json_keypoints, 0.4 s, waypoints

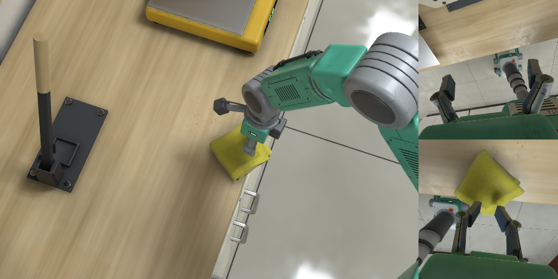R 424 -385 60, 3 4 -100, -10 -99 -4, 28. L 496 189 348, 0 0 -100, 0 -100 0, 116. Base. Camera 321 190 1377, 13 -38 -92, -93 -37 2
{"right": {"points": [420.5, -389.6, 180.3, 426.3, -360.8, 61.5, 421.3, -408.9, 59.4]}, "left": {"points": [495.8, 189.0, 468.4, 495.6, 121.1, 348.4, 495.6, 257.1, 348.5]}, "base": [0.0, 0.0, 0.000]}

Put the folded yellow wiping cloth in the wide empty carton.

{"right": {"points": [373.1, -424.6, 189.7, 405.7, -365.0, 86.2, 391.7, -421.2, 67.3]}, "left": {"points": [495.7, 188.5, 468.5, 495.5, 120.7, 348.4, 495.5, 256.7, 348.6]}}
